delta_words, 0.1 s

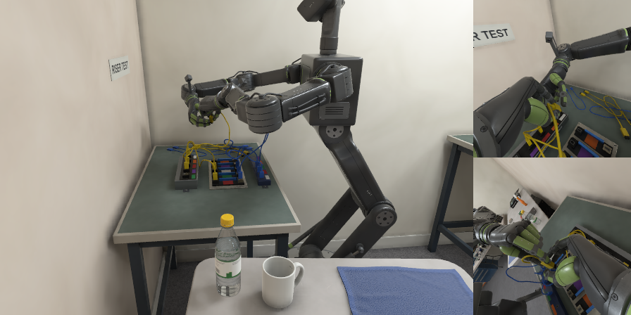R -114 316 1301, 85 28 -45, -53 40 -75, 25, tips 15 28 124, 24 67 125, 6 67 125, -10 41 58, -22 41 52. L -106 302 1287, -5 82 57, 84 35 -42, 4, tips 15 -33 125, 15 -60 126, 7 -45 63, -10 -42 56, -22 -41 51. Base. Camera 553, 0 35 94, 100 1 0

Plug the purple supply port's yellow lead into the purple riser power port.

R left 1 open 4t500497500i500501501m500503500r500499504l501499504 L right 0 close 4t501487496i502514495m500500500r500500500l500500500 B500500500
